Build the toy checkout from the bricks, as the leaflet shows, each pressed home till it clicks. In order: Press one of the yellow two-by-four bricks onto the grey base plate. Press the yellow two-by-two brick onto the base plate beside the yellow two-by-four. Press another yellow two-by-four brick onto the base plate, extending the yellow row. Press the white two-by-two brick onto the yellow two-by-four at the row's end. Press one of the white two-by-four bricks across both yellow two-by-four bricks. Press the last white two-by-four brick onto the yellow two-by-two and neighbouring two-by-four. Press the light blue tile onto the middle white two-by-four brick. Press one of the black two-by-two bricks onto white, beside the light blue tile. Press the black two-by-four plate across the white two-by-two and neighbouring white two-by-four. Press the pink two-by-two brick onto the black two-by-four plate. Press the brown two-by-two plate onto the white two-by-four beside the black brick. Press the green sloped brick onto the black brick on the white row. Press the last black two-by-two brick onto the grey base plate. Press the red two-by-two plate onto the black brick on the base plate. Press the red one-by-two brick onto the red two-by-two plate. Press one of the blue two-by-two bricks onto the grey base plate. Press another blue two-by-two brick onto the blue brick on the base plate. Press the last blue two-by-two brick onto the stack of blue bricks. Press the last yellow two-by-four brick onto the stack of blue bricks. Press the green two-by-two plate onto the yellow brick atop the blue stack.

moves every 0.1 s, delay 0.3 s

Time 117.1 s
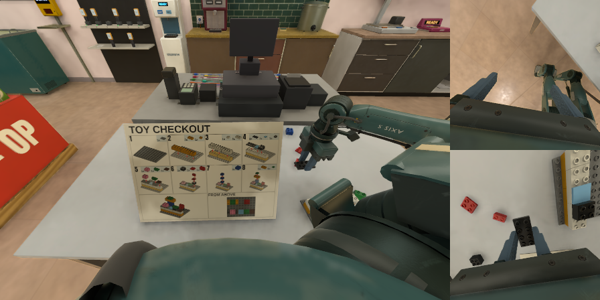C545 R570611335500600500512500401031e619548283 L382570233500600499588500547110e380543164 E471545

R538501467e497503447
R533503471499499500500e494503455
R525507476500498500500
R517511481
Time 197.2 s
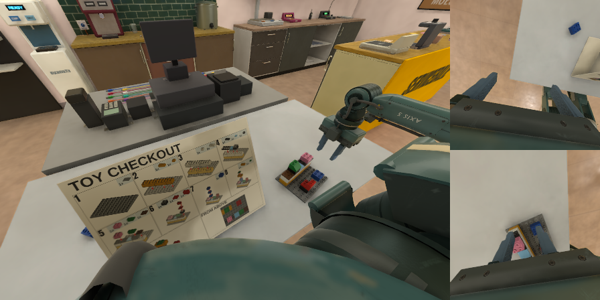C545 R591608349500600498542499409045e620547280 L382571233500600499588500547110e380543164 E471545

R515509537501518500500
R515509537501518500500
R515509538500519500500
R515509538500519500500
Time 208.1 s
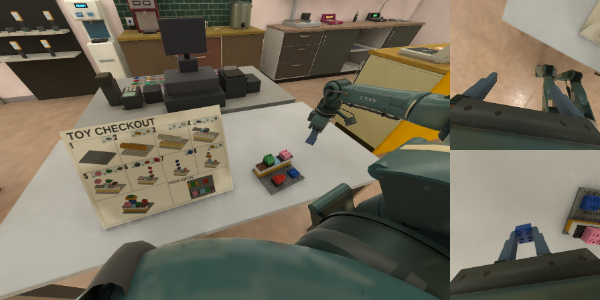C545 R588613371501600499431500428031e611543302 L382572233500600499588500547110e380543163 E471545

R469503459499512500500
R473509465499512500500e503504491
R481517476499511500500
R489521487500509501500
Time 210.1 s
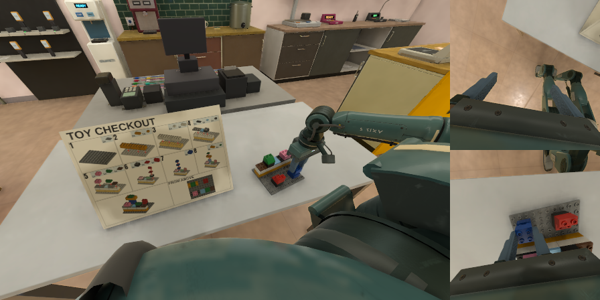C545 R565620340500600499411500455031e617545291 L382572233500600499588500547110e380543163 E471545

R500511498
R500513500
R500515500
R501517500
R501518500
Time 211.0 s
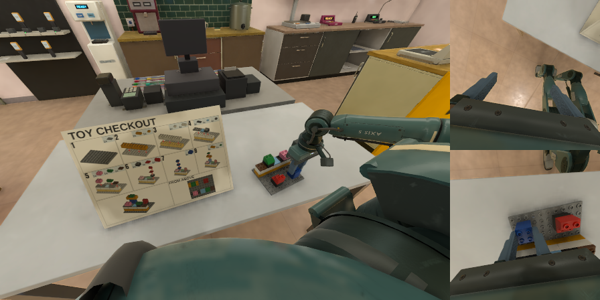C545 R565622341500600500411500455031e617545293 L382572233500600500588500547110e380544164 E471545

R500504500
R500502500499500500514
R500501500
hold
hold
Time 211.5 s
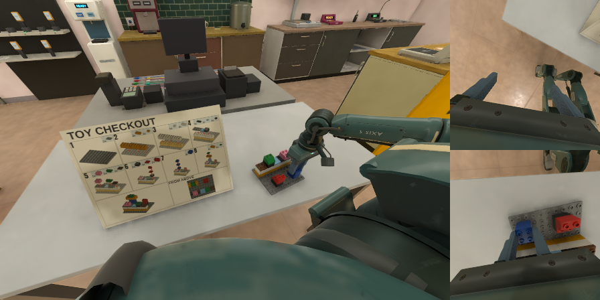C545 R565622340500600500411500455031e617545292 L382572233500600499588500547110e380543164 E471545

R500498500
R500491500
R499482501
R496470505500501500500
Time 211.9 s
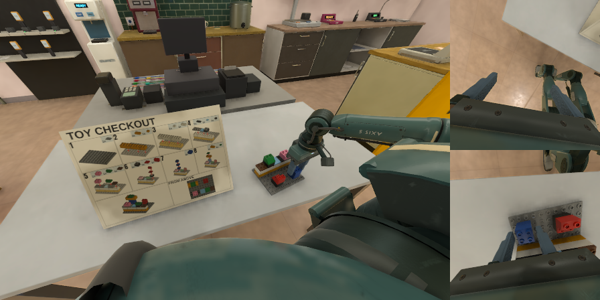C545 R565622340500600499411499455045e617545292 L382571233500600499588500547110e380543163 E471545

R492464513500502500500
R483472527500503500500
R474485539500505500500
R469494545500506500500
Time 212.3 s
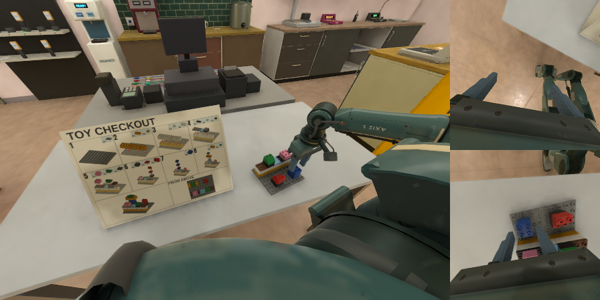C545 R564615340500600499410499456045e617545291 L382572233500600499588500547110e380543163 E471545

R470497545500506501500e468489544 Le499500500
R473499541500506501500
R476499537501506500500
R482501527501505500500
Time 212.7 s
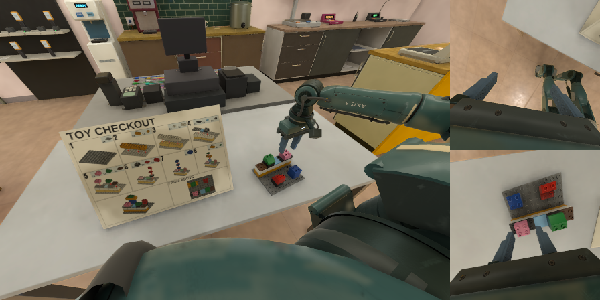C545 R555607355500600499408500462045e609542305 L382572233500600499588500547110e380543163 E471545

R488500518500505500500
R495500509
R498500503
hold
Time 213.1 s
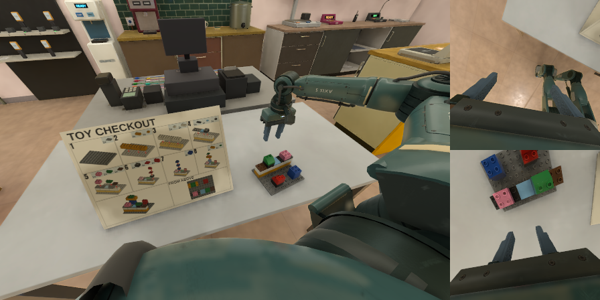C545 R545607370500600499405499469045e597540319 L382572233500600499588500547110e380544163 E471545

hold
B500500501
B502501508
B504504522
B507508538
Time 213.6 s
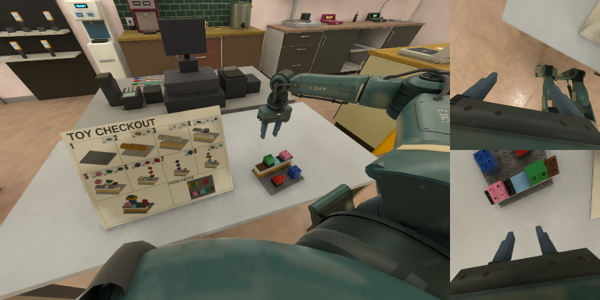C545 R543607373500600498404499472045e595539321 L382572233500600499588500547110e380544163 E471545

B510511552
B512513562
B513514570
B514515573
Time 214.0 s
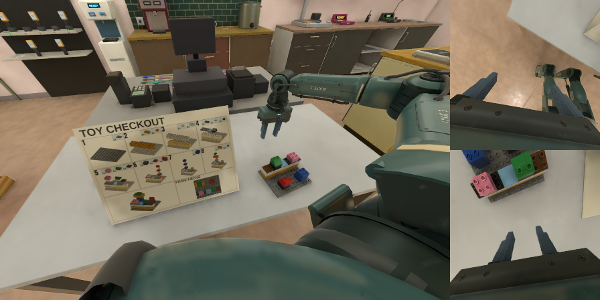C545 R543607373499600499404499472045e595539320 L382572233500600499588501547110e380544163 E471545

B514515573
B513514569
B511512562
B509510550
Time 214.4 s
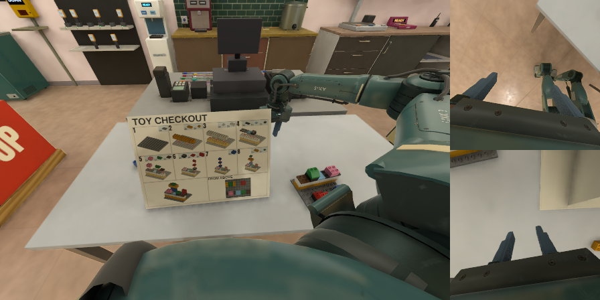C545 R543607373500600498404499472045e595539321 L382572233500600499588500547110e380544163 E471545

B507507536
B504504520
B502502510
B503501513
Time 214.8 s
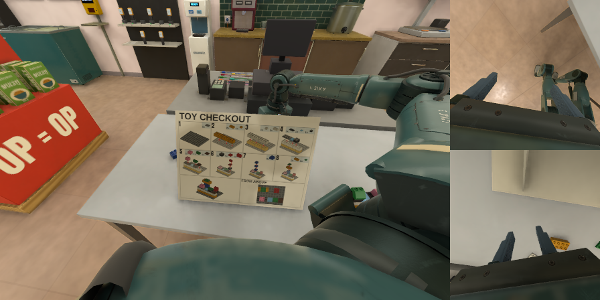C545 R544607373500600498404499472045e595539321 L382572233500600499588500547110e380544163 E471545

B507502527
B512504543
B515506557
B517506566
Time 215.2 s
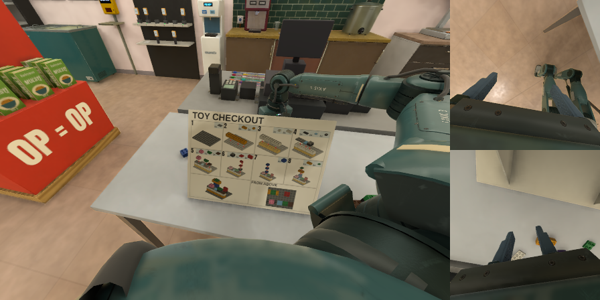C545 R544607373500600499404499472045e595539321 L382572233500600499588500547110e380544164 E471545

B519507572
B520507574
B519507572
B517507566
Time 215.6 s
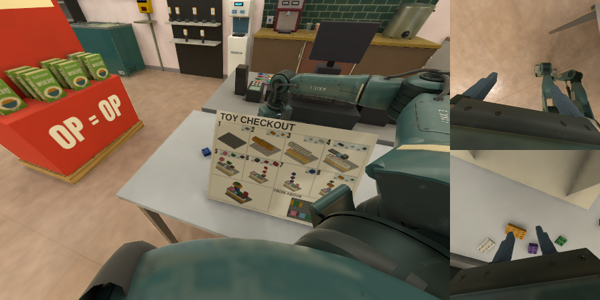C545 R544607373500600499404499472045e595539321 L382572233500600499588500547110e380544163 E471545

B515506557
B512504545
B508502531
B503501515
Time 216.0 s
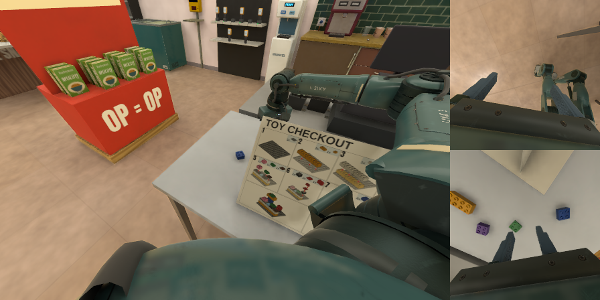C545 R544607372500600498404499472045e595539321 L382572233500600499588500547110e380544163 E471545

hold
hold
hold
hold
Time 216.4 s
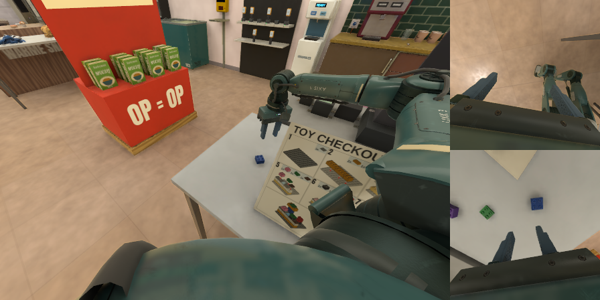C545 R544607372500600498404499472045e595539320 L382572233500600499588500547110e380544163 E471545

R500500500
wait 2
R496502493500502500500e502506498 Le498506503
R492506486500503500500
R486511476500504500500
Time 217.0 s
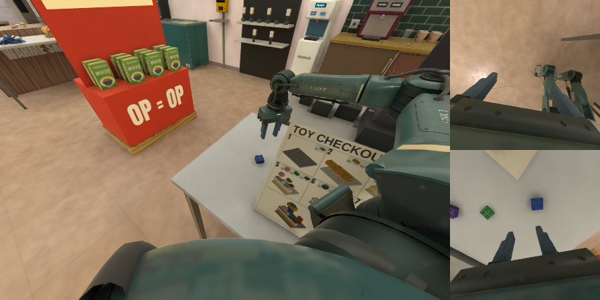C545 R544607373500600499404499472045e595539321 L382572233500600499588500547110e380544163 E471545

R483514471500504500500
R485519472500504500500
R489520480500504501500
R493518489
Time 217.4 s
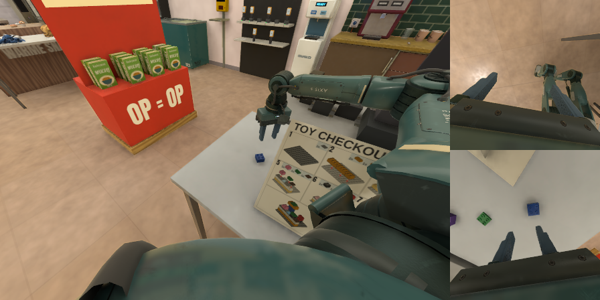C545 R540607367500600499403499475045e596539320 L382570233500600499588500547110e379544164 E471545

R497514497500501500500
R499508500
hold
hold
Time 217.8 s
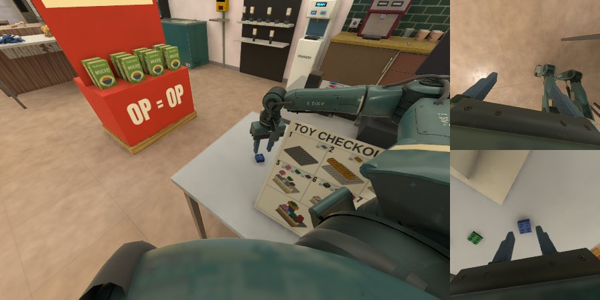C545 R535615358499600499402499480045e596541319 L382570233500600499588500547110e379544164 E471545

hold
R501505504500501500500
R502512508500502500500
R502519507500502500500
R501521504500502499500
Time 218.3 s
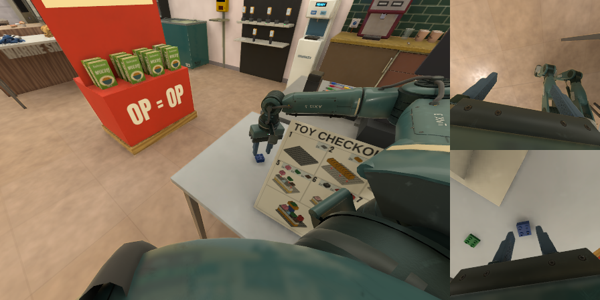C545 R535617358499600499402499481045e596542320 L382570233500600499588500547110e380544164 E471545

R501518502
R500512501500500500500
R500506500
hold
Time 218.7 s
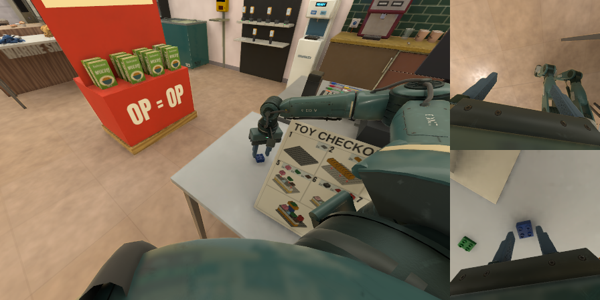C545 R536624361500600499401500483045e594544322 L382570233500600499588500547110e379544164 E471545

hold
R500500500500500500460
R500500500500500500460
R500500500500500500460
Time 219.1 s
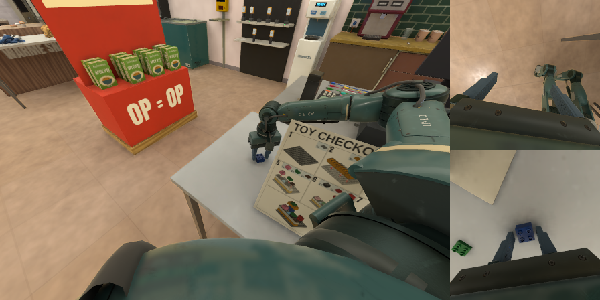C545 R536627361500600499401500483045e593545322 L382570233500600499588500547110e380544164 E471545

hold
hold
hold
R500492500
